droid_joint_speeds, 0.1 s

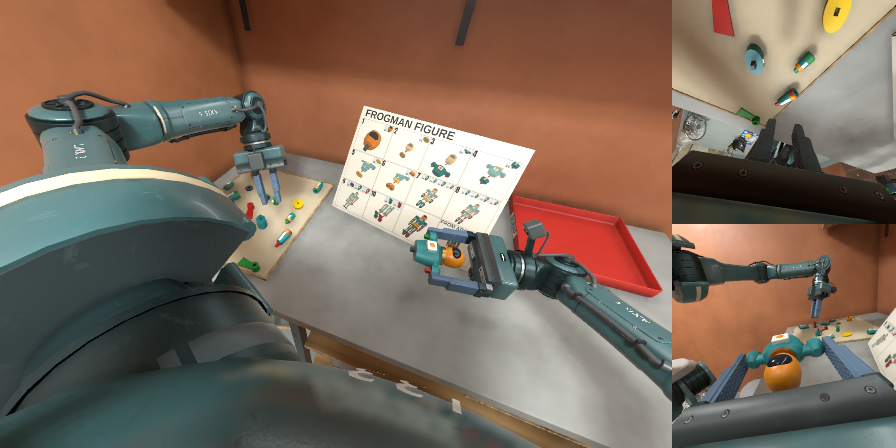R joints 69 -1 -97 44 -4 79 -111, 424 158 158, -57 82 4, 82 57 0, 102. L joints 86 91 -97 79 -67 94 35, 314 541 126, -16 -40 -90, 77 -62 15, 24. Torso joints 395. Base. Head 47 44. Camera 85 60 527, 49 53 -69, 73 -68 0

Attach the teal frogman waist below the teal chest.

[0.00, 0.00, 0.00, -0.01, 0.00, 0.01, 0.00, 0.17, -0.28, -0.38, -0.14, -1.21, 0.25, 0.20, 0.08, 0.78, 0.000, 0.000, 0.000, 0.00, 0.00, 0.00]
